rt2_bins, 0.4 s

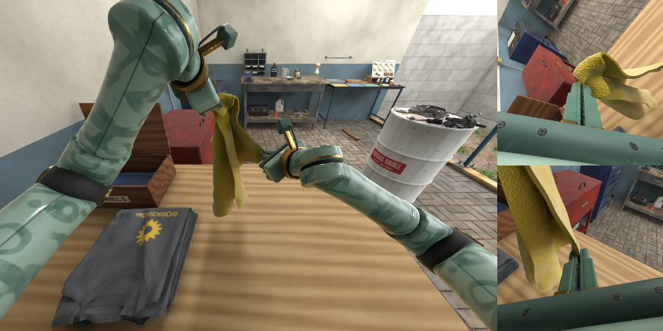R 562 -48 1132, 83 39 -40, 54 -76 37, 3. L 572 88 1287, 83 -9 -55, -54 -42 -73, 2. Base. Head 0 36. Camera 152 0 1395, 81 0 -59, 0 -100 0

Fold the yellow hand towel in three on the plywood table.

0 133 108 153 81 125 141 254 131 133 127 149 127 120 251 128 128 128 128 128
